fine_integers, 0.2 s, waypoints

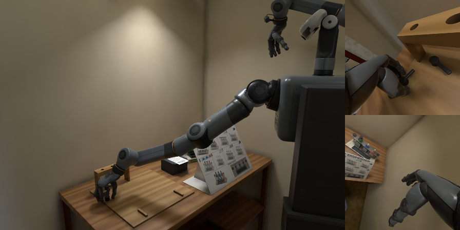R 387 115 691, -7 -39 -92, 89 39 -23, 96, tips 17 -13 122, 29 106 123, 6 107 125, -18 107 121. L -94 859 27, -1 -1 -100, 58 -81 1, 34, tips 17 -22 124, 26 -73 125, 6 -72 125, -13 -40 67. Base. Camera -967 268 653, 93 29 -23, 29 -96 -1
38698,11534,69054,15554,24872,-5614,9600,1684,-1275,12192,2906,10602,12347,560,10705,12460,-1797,10684,12107,-9437,85924,2659,29819,9563,-145,3425,1680,-2162,12378,2587,-7276,12484,560,-7197,12460,-1311,-4027,6669,0,0,0

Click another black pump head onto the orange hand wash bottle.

38731,11709,69066,15706,24805,-5501,9600,1682,-1267,12195,2905,10594,12351,560,10697,12462,-1797,10676,12109,-9455,85838,2874,29764,9570,-178,994,1802,-3850,12072,2501,-6330,12351,560,-6290,12250,-1311,-4027,6369,2,5,-10
